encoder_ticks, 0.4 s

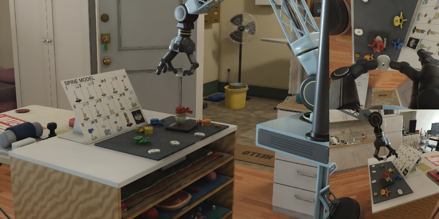R joints -3 26 2 92 1 56 -20, 770 62 275, 11 4 -99, 91 40 12, 27, tips 0 -27 158, 30 95 177, 0 23 160, -30 95 176. Torso joints 476. Base. Camera -864 1511 638, 75 -62 -24, -64 -77 0
2016,2339,2071,3099,2061,2680,1822,27,0,-27,158,30,95,177,0,23,160,-30,95,176,476,0,0,2048

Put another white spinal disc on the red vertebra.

2018,2342,2072,3108,2063,2666,1820,12,0,-20,155,30,95,177,0,12,155,-30,95,176,476,0,0,2048
